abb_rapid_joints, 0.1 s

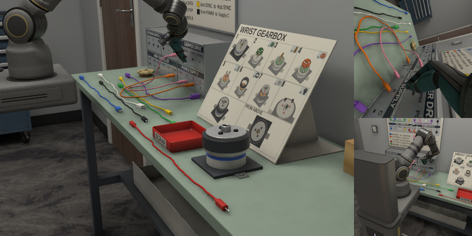R joints 31 41 24 92 -137 -46 38, 567 14 931, 43 4 -90, 0 100 4, 0, tips 12 33 105, 14 42 105, 6 36 58. Torso joints 567. Base. Camera -57 -1496 1224, 35 89 -30, 93 -38 -4
MoveAbsJ [31.1,40.6,24.0,91.5,-137.5,-45.9,38.2], vmax, fine, tool0;
g_MoveTo 0.0;
Set_thumb [12.3,33.3,105.0];
Set_index [14.2,42.0,105.1];
Set_middle [5.6,36.2,58.2];
Set_torso [566.5];
Set_base [0.0,0.0,0.0];

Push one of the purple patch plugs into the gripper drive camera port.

MoveAbsJ [30.1,42.0,23.3,88.9,-138.1,-46.6,39.2], vmax, fine, tool0;
Set_thumb [12.3,38.3,103.0];
Set_index [14.3,41.0,104.1];
Set_middle [5.6,36.2,61.2];
